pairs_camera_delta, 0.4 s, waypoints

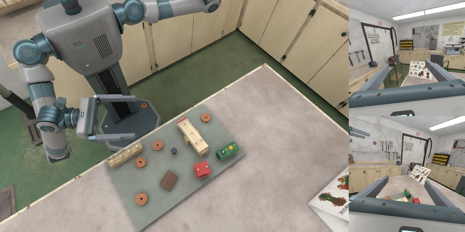R -143 2 671, 99 -3 11, 7 90 -42, 128. L 297 -503 698, 81 54 -23, -58 69 -44, 128. Base. Camera 1008, -3 -46 -88

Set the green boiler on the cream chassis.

R: position x=+0 y=+0 z=+0 rotation rx=+0.0 ry=+0.1 rz=-0.1 | L: position x=+1 y=+36 z=+8 rotation rx=+1.0 ry=-2.8 rz=-2.0 grip=-44 | base forward=+0 left=+0 turn_left=+0.0
